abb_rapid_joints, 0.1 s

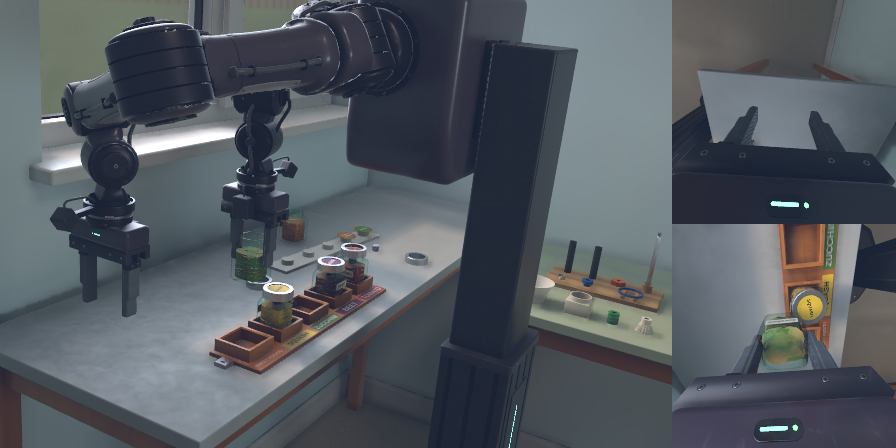R joints 91 -3 -110 103 -70 -4 105, 312 72 970, 0 0 -100, -100 0 0, 56. L joints 62 83 -81 117 -75 -11 32, 354 367 967, 0 0 -100, 100 0 0, 68. Torso joints 853. Base. Camera -394 1101 1421, 45 -84 -29, -87 -49 9
T_ROB_R: MoveAbsJ [90.8,-2.9,-109.8,102.8,-70.5,-3.6,105.0], vmax, fine, tool0;
T_ROB_R: g_MoveTo 55.7;
T_ROB_L: MoveAbsJ [62.1,82.6,-81.0,116.5,-74.6,-11.3,32.0], vmax, fine, tool0;
T_ROB_L: g_MoveTo 67.7;
Set_torso [852.9];
Set_base [0.0,0.0,0.0];

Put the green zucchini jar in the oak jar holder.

T_ROB_R: MoveAbsJ [91.7,1.5,-109.4,109.0,-71.1,-4.7,106.5], vmax, fine, tool0;
T_ROB_R: g_MoveTo 45.1;
T_ROB_L: MoveAbsJ [62.1,82.6,-81.0,116.6,-74.7,-11.4,32.1], vmax, fine, tool0;
